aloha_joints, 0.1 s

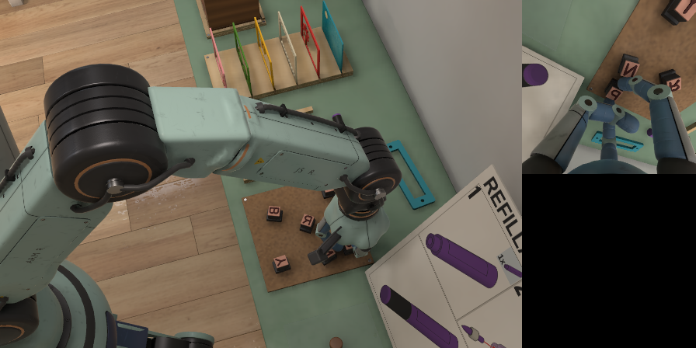R joints -22 23 101 -6 46 -88, 441 181 29, -1 0 -100, -39 92 0, 33, tips 0 28 102, 19 11 147, -19 11 147. Torso joints 178. Base. Camera 403 -239 963, -11 50 -86, 99 11 -7
[-0.378, 0.410, 1.755, -0.097, 0.810, -1.532, 0.23, 0.000, 0.028, 0.102, 0.019, 0.011, 0.147, -0.019, 0.011, 0.147, 0.178, 0.000, 0.000, 0.000]

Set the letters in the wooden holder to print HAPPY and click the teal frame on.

[-0.378, 0.409, 1.755, -0.097, 0.810, -1.532, 0.18, 0.000, 0.028, 0.102, 0.015, 0.009, 0.147, -0.015, 0.009, 0.147, 0.178, 0.000, 0.000, 0.000]
